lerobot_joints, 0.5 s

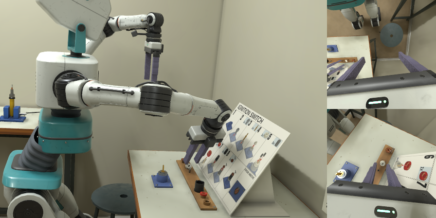R joints 99 48 -109 82 -51 70 -79, 498 -188 55, -12 50 -86, 98 22 -1, 36. L joints 141 37 -112 97 -50 97 -125, 403 180 296, 0 0 -100, 0 100 0, 128. Torso joints 284. Base. Camera 14 -1449 540, 27 94 -22, 96 -25 8
{"right_j1.pos": 98.9, "right_j2.pos": 48.0, "right_j3.pos": -109.5, "right_j4.pos": 82.3, "right_j5.pos": -51.1, "right_j6.pos": 69.9, "right_j7.pos": -78.7, "right_grip.pos": 28, "left_j1.pos": 141.1, "left_j2.pos": 37.0, "left_j3.pos": -111.8, "left_j4.pos": 97.1, "left_j5.pos": -49.9, "left_j6.pos": 97.0, "left_j7.pos": -125.2, "left_grip.pos": 100, "t1.pos": 284.5, "forward.pos": 0.0, "left.pos": 0.0, "turn_left.pos": 0.0}

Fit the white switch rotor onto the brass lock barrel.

{"right_j1.pos": 98.4, "right_j2.pos": 46.9, "right_j3.pos": -110.8, "right_j4.pos": 81.6, "right_j5.pos": -49.4, "right_j6.pos": 68.0, "right_j7.pos": -80.3, "right_grip.pos": 28, "left_j1.pos": 141.1, "left_j2.pos": 36.9, "left_j3.pos": -111.7, "left_j4.pos": 96.8, "left_j5.pos": -49.7, "left_j6.pos": 97.2, "left_j7.pos": -125.3, "left_grip.pos": 100, "t1.pos": 282.6, "forward.pos": 0.1, "left.pos": 0.0, "turn_left.pos": 0.0}
